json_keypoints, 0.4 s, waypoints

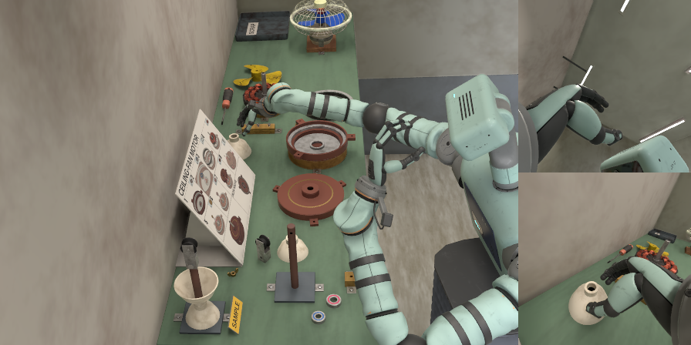R 658 -661 103, 56 9 -83, 16 -99 0, 46, tips 13 10 104, 18 68 105, 3 69 105. L 338 53 488, -91 -13 38, -40 31 -86, 45, tips 12 -11 104, 18 -69 105, 4 -68 105. Base. Camera 680 1096 1224, -3 -80 -60, -99 9 -8
{"right": {"points": [591.4, -671.3, 202.0, 653.0, -628.4, 102.8, 663.5, -693.6, 103.1], "thumb": [13.1, 9.9, 104.1], "index": [17.7, 68.4, 105.3], "middle": [3.4, 68.9, 105.3]}, "left": {"points": [448.3, 69.2, 442.2, 325.3, 63.7, 460.0, 351.6, 43.2, 516.0], "thumb": [12.3, -10.6, 104.2], "index": [17.7, -68.5, 105.1], "middle": [3.5, -68.2, 104.8]}, "base": [0.0, 0.0, 0.000]}

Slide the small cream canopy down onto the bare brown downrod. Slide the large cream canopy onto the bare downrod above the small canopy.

{"right": {"points": [605.2, -685.6, 200.5, 670.5, -649.4, 101.0, 674.0, -715.3, 101.2], "thumb": [13.2, 9.7, 104.1], "index": [17.7, 68.5, 105.3], "middle": [3.5, 68.6, 104.9]}, "left": {"points": [464.7, 1.0, 375.8, 359.3, -50.2, 417.3, 405.4, -69.6, 459.2], "thumb": [12.3, -10.3, 104.2], "index": [17.7, -68.7, 105.1], "middle": [3.5, -68.4, 104.9]}, "base": [-0.1, 0.5, 0.000]}
